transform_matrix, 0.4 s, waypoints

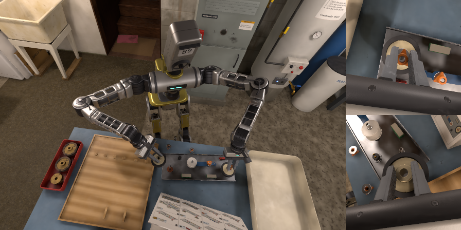R 457 -174 133, 43 56 -71, 79 -61 1, 26. L 575 195 100, 41 -9 -91, -23 -97 0, 18. Base. Camera 776 -221 1014, -53 17 -83, 23 97 5
right matrix: 0.426 0.795 0.432 0.457 0.565 -0.607 0.559 -0.174 0.707 0.006 -0.707 0.133; gripper: 0.026
left matrix: 0.881 -0.230 0.413 0.575 -0.209 -0.973 -0.095 0.195 0.424 -0.003 -0.906 0.100; gripper: 0.018
base: 0.000 0.000 0.000

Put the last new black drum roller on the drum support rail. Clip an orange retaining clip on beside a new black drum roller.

right matrix: 0.421 0.801 0.426 0.461 0.569 -0.599 0.564 -0.167 0.707 0.005 -0.707 0.133; gripper: 0.016
left matrix: 0.881 -0.230 0.413 0.575 -0.209 -0.973 -0.095 0.194 0.424 -0.003 -0.906 0.098; gripper: 0.000
